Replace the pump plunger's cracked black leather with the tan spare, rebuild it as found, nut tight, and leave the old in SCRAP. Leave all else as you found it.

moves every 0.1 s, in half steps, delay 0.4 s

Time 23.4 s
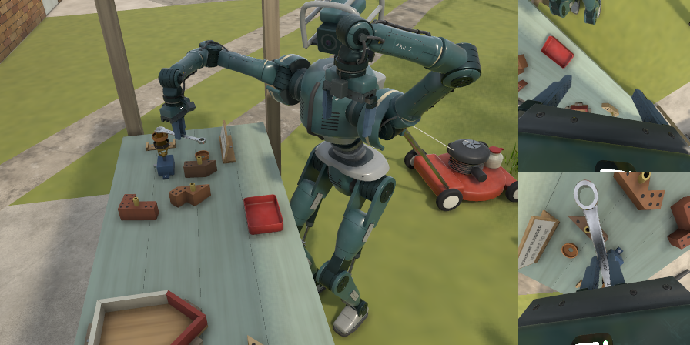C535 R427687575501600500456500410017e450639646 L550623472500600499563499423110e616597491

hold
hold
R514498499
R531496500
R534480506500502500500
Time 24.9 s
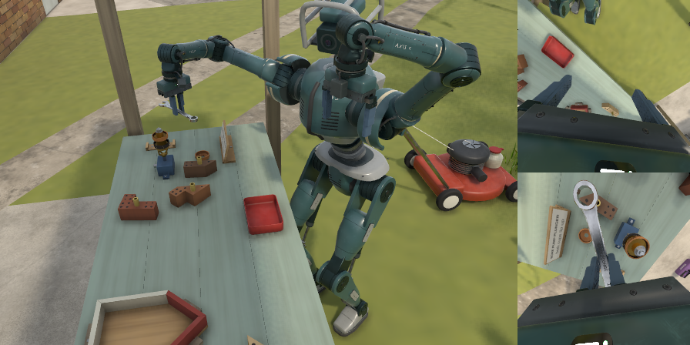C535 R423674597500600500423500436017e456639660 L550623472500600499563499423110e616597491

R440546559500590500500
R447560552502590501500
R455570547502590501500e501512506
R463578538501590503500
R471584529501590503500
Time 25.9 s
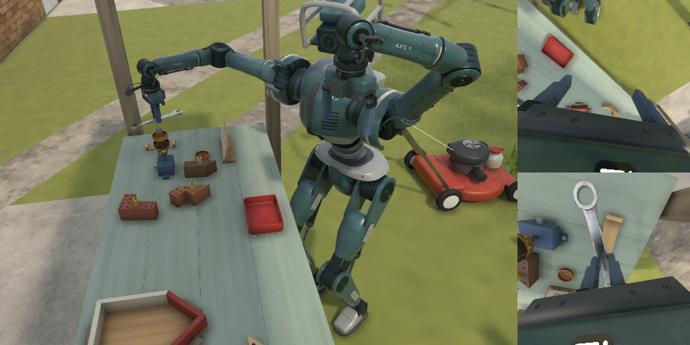C535 R394700626500600500449500586017e458647666 L550623472500600499563499423110e616597491

R500544500
R501532498
R500526500
R500514500
R500504500500500500523
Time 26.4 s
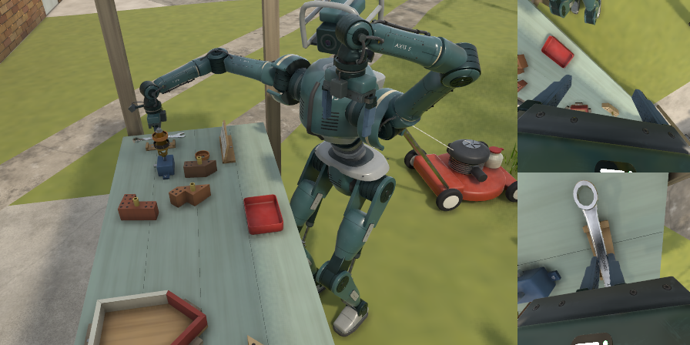C535 R392722628500600500486500599017e456653665 L550623472500600499563499423110e616597491

hold
hold
hold
hold
hold
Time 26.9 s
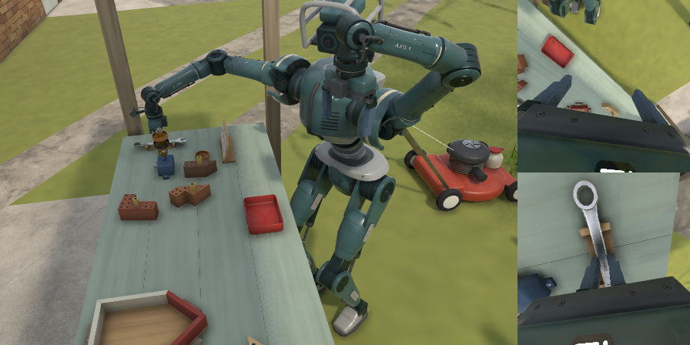C535 R392727628500600500486500599022e456654664 L550623472500600499563499423110e616597491

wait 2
R501474498e502486501
R500448496500502500490
R504432482500512500500
R511432471500522500500
R512440465500528500500
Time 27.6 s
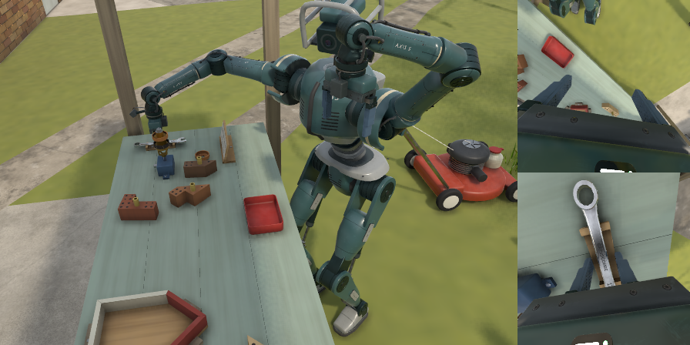C535 R392726628500600500486500599040e456654664 L550623472500600499563499423110e616597491

R510454469500532500500
R509458466500534500500
R512460465498536499500
R513458463498538499500
R511458462500540500500
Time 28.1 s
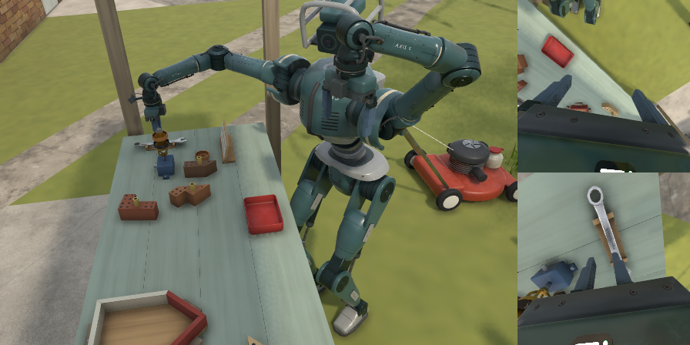C535 R394709622500600500503500600030e456649664 L550623472500600499563499423110e616597491

R511460462500540500500
R512462461500538500500
R513462459500538500500
R513460459500538500500e493476477
R513462459499538497500e494474475
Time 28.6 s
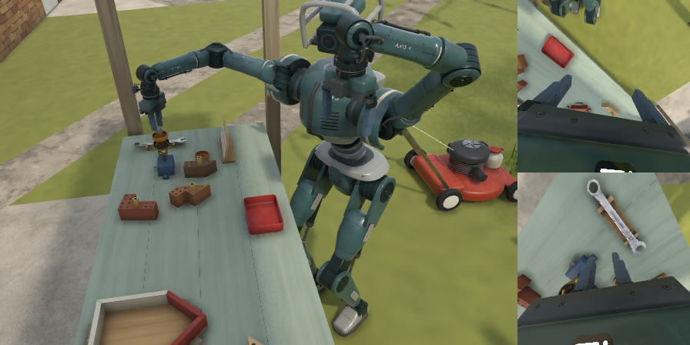C535 R397698612500600500538500592030e455646661 L550623472500600499563499423110e616597491

R513464459498538499500
R513468459500538500500
R514468457500538500500
R515468453500534500500
R516474451500528500500
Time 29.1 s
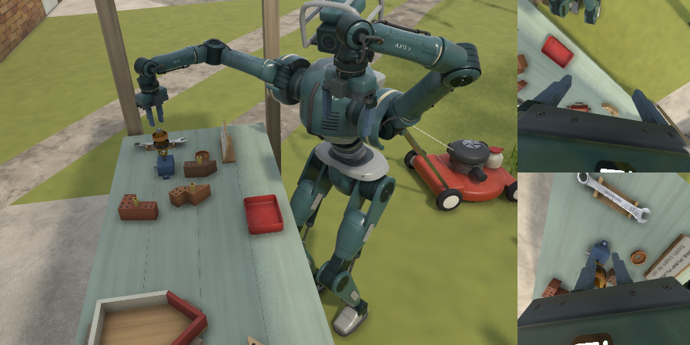C535 R401687601500600500569500573030e453640655 L550623472500600499563499423110e616597491

R514494455500522500500
R511516462500514500500
R507530481
R501532494
R500522500
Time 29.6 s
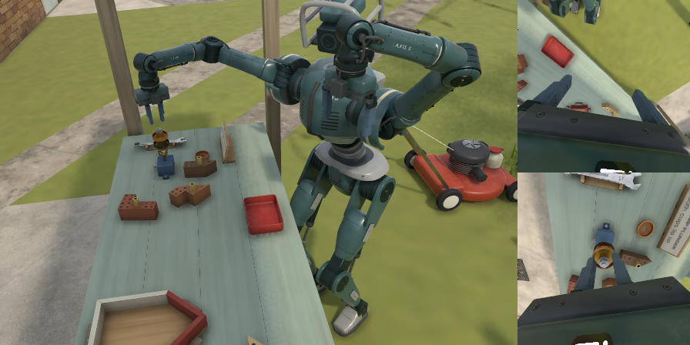C535 R404680590500600500587500550030e452635648 L550623472500600499563499423110e616597491

hold
hold
R499500502500500500482
hold
R500500500
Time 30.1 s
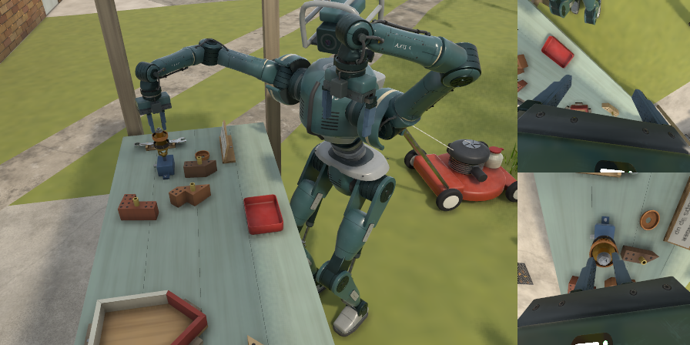C535 R406686585500600500590500545030e451637645 L550623472500600499563499423110e616597491

hold
hold
hold
hold
hold
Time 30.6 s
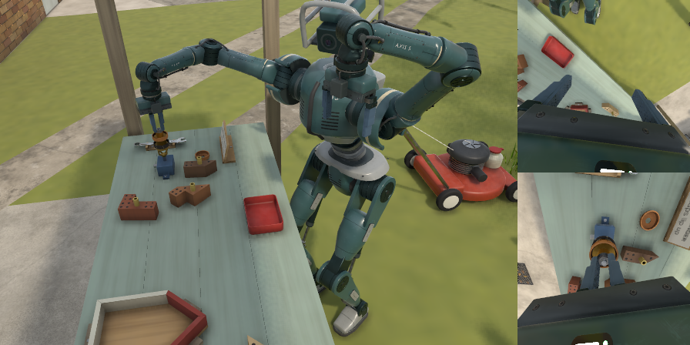C535 R406686585500600500590500545017e451637646 L550623472500600499563499423110e616597491

R500500500500454500500
R500500500500408500500e500500500
R500498500500392500500
R500498500500392500500
R500498500500390500500
R500498500500390500500
R500498500500390500500e500500500
R500498500500390500500
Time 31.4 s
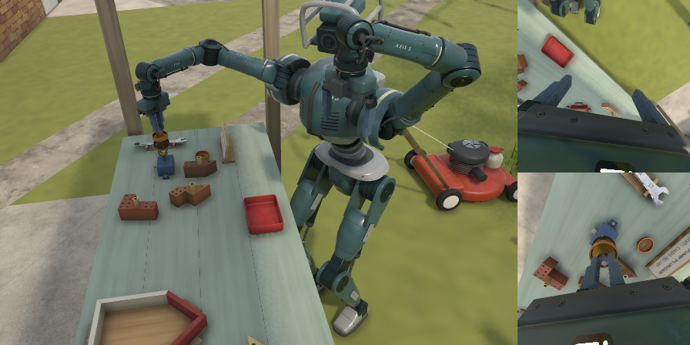C535 R406686585500600500545500589017e451637646 L550623472500600499563499423110e616597491

R500498500500390500500
R500498500500390500500
R500498500500390500500
R500498500500390500500e499498497
R500496500500390500500
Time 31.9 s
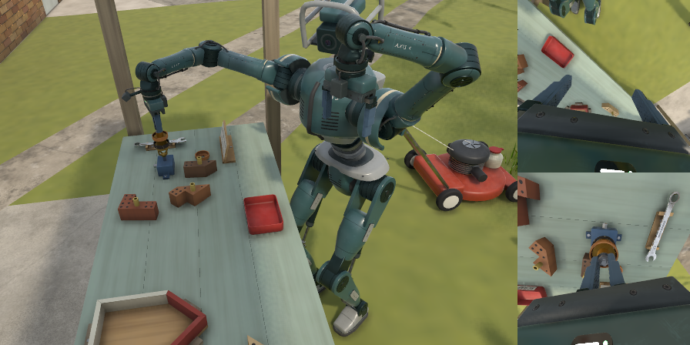C535 R406686585500600500446500584017e450638646 L550623472500600499563499423110e616597491

R500496500500390500500
R500496500500390500500
R500496500500390500500
R500496500500390500500e502498501
R499496502500390500500
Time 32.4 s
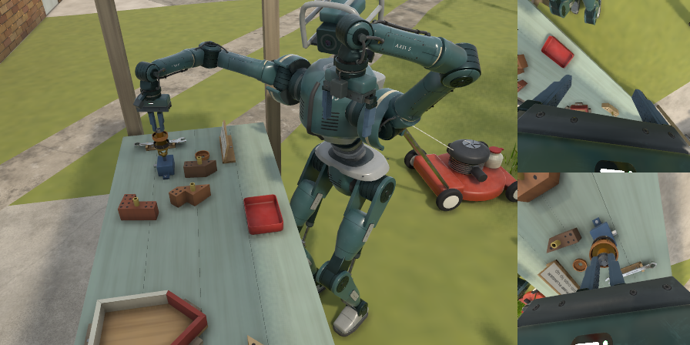C535 R406686585500600500400500497017e450640646 L550623472500600499563499423110e616597491

R500496500500390500500
R500496500499390502500
R500496500499390502500
R500496500500398500500
R500496500500436500500
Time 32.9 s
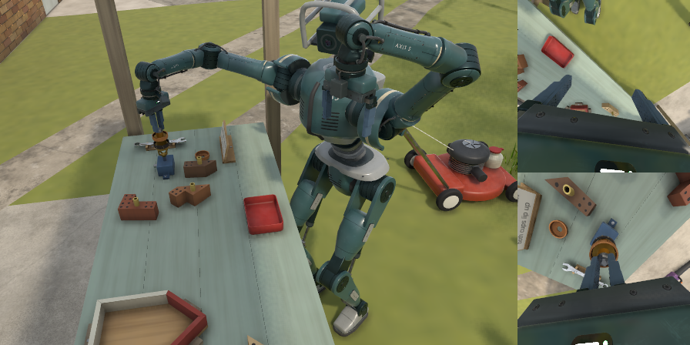C535 R406686585501600500451500413017e450641646 L550623472500600499563499423110e616597491

Re499494497
R500496500500496500500
hold
hold
R500496500500502500510
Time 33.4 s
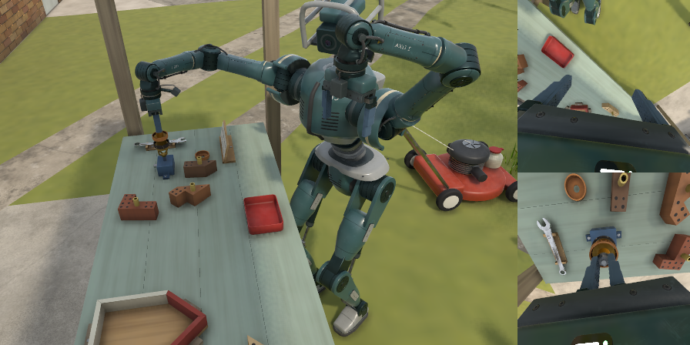C535 R406685585501600500529500404017e449642646 L550623472500600499563499423110e616597491

R500496500500510500500
R500498500502544501500
R500502500502582501500
R500502500500602500500
R500502500498608499500e502492501
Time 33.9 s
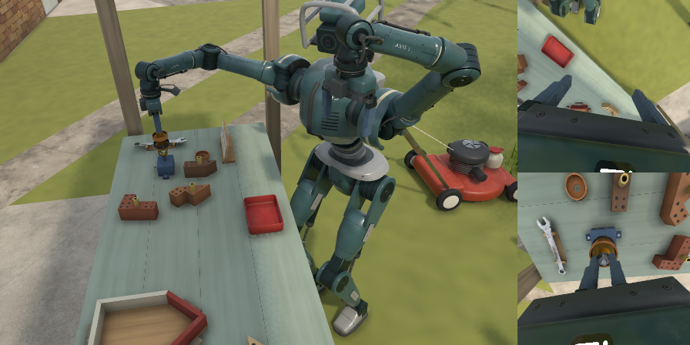C535 R406685585500600500528500404024e449642646 L550623472500600499563499423110e616597491

R500500500500608500500
R500500500500606500500
R500502500500606500500
R500502500500608500500
R500500500500608500500e503492502
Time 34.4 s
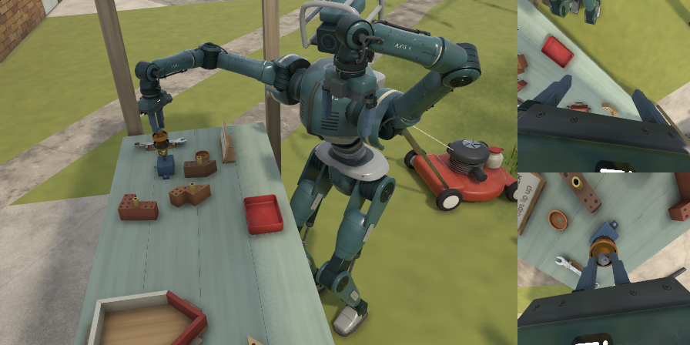C535 R406685585500600500449500414027e450641646 L550623472500600499563499423110e616597491

R500500500500606500500
R500500500500606500500
R500500500500608500500
R500500500500608500500
R500500500499606502500e502492501
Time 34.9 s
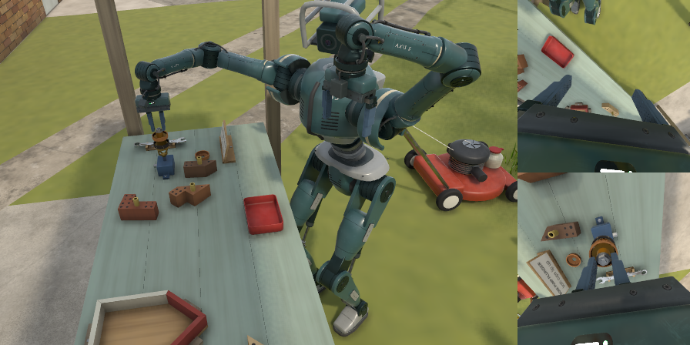C535 R406685585500600500400500497027e450640645 L550623472500600499563499423110e616597491

R500500500499606502500
R500500500500608500500
R500500500501608498500
R500500500500606500500
R502502501500606500500e502492501
